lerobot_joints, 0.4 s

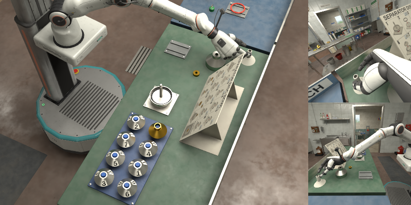R joints -28 60 58 101 -21 -15, 927 417 92, 51 62 -60, 77 -63 0, 26, tips 21 34 177, 22 99 178, 9 62 105, -14 57 94, -30 55 84. Torso joints 521. Base. Camera 1323 -981 1671, -32 45 -83, 83 55 -2
{"j1.pos": -28.0, "j2.pos": 60.0, "j3.pos": 58.2, "j4.pos": 101.1, "j5.pos": -20.8, "j6.pos": -15.0, "grip.pos": 19, "thumb_x.pos": 21.2, "thumb_y.pos": 33.5, "thumb_z.pos": 176.5, "index_x.pos": 21.9, "index_y.pos": 99.3, "index_z.pos": 177.8, "middle_x.pos": 8.8, "middle_y.pos": 61.6, "middle_z.pos": 105.2, "ring_x.pos": -14.1, "ring_y.pos": 57.1, "ring_z.pos": 93.8, "little_x.pos": -29.9, "little_y.pos": 55.4, "little_z.pos": 84.2, "t1.pos": 520.7, "forward.pos": 0.0, "left.pos": 0.0, "turn_left.pos": 0.0}

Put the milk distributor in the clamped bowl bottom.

{"j1.pos": -28.4, "j2.pos": 65.8, "j3.pos": 51.5, "j4.pos": 103.0, "j5.pos": -21.6, "j6.pos": -16.3, "grip.pos": 19, "thumb_x.pos": 21.2, "thumb_y.pos": 33.3, "thumb_z.pos": 176.5, "index_x.pos": 21.7, "index_y.pos": 99.6, "index_z.pos": 177.8, "middle_x.pos": 8.7, "middle_y.pos": 61.6, "middle_z.pos": 105.3, "ring_x.pos": -14.2, "ring_y.pos": 57.1, "ring_z.pos": 94.0, "little_x.pos": -29.5, "little_y.pos": 55.4, "little_z.pos": 84.2, "t1.pos": 520.8, "forward.pos": 0.0, "left.pos": 0.0, "turn_left.pos": 0.0}
